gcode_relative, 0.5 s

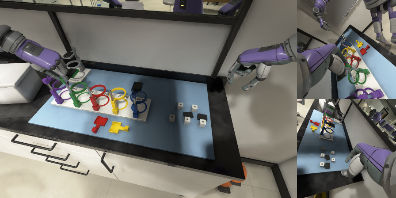R 350 -371 203, 0 0 -100, 84 54 0, 17, tips 15 25 124, 15 69 126, 7 44 74, -10 40 66. L 543 195 177, 21 -13 -97, 43 90 -3, 2, tips 15 -35 124, 16 -60 125, 7 -45 63, -11 -43 55. Base. Head -14 49. Camera 104 -18 496, 64 -15 -75, -23 -97 0

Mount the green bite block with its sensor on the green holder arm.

T2 G91 G1 X0.1 Y0.1 Z-9.7 A0.0 B0.0 C0.0 S0.0
